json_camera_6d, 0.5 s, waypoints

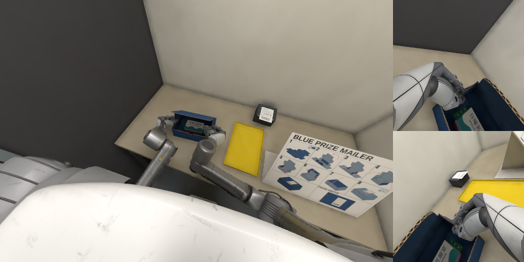R 88 -16 726, -24 -43 87, 96 3 28, 2, tips 17 40 134, 26 56 134, 8 59 137, -11 54 130. L -126 -65 758, 64 -23 73, 75 36 -55, 3, tips 17 -39 134, 26 -57 136, 7 -58 136, -11 -55 130. Base. Head 16 57. Camera 1499, 0 -55 -83
{"right": {"position": [0.088, -0.016, 0.726], "rotation": [0.151, -0.903, -0.403, 0.958, 0.034, 0.284], "gripper": 0.002, "thumb": [0.017, 0.040, 0.134], "index": [0.026, 0.056, 0.134], "middle": [0.008, 0.059, 0.137], "ring": [-0.011, 0.054, 0.130]}, "left": {"position": [-0.126, -0.065, 0.758], "rotation": [0.142, -0.904, -0.404, 0.754, 0.363, -0.547], "gripper": 0.003, "thumb": [0.017, -0.039, 0.134], "index": [0.026, -0.057, 0.136], "middle": [0.007, -0.058, 0.136], "ring": [-0.011, -0.055, 0.130]}, "base": [0.000, 0.000, 0.000], "head": [0.287, 0.987]}

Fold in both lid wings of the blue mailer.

{"right": {"position": [0.086, -0.016, 0.728], "rotation": [0.151, -0.907, -0.394, 0.954, 0.030, 0.298], "gripper": 0.000, "thumb": [0.020, 0.062, 0.126], "index": [0.023, 0.045, 0.130], "middle": [0.006, 0.048, 0.131], "ring": [-0.011, 0.052, 0.130]}, "left": {"position": [-0.124, -0.065, 0.760], "rotation": [0.150, -0.906, -0.396, 0.745, 0.367, -0.557], "gripper": 0.010, "thumb": [0.016, -0.035, 0.134], "index": [0.027, -0.062, 0.136], "middle": [0.007, -0.063, 0.136], "ring": [-0.011, -0.061, 0.130]}, "base": [0.000, 0.000, 0.000], "head": [0.288, 0.986]}
